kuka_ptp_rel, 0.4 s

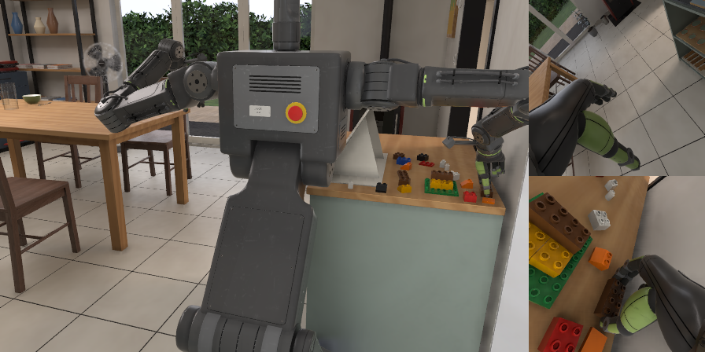R joints 71 97 -99 110 45 -37 40, 379 -524 831, -2 -21 -98, 100 -8 -1, 58, tips 15 10 125, 24 83 125, 6 83 125, -10 40 63, -21 39 57. L joints -3 69 34 118 72 -90 16, 387 444 1028, 0 0 -100, -100 0 0, 96, tips 15 12 123, 21 -106 124, 4 -106 125, -13 -107 122, -28 -104 102. Torso joints 398. Base. Camera -982 -286 1265, 90 31 -31, 32 -95 0

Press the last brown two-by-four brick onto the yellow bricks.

R: PTP_REL {A1 0.08, A2 0.88, A3 0.93, A4 0.72, A5 1.83, A6 -0.08, A7 -2.54}
R: GRIP(43.2)
R: SET_index({index_x 0.0, index_y -1.3, index_z -0.6})
R: SET_middle({middle_x 0.1, middle_y -1.4, middle_z -0.6})
R: SET_ring({ring_x 0.1, ring_y 0.2, ring_z -3.4})
R: SET_little({little_x -0.5, little_y 0.5, little_z -2.5})
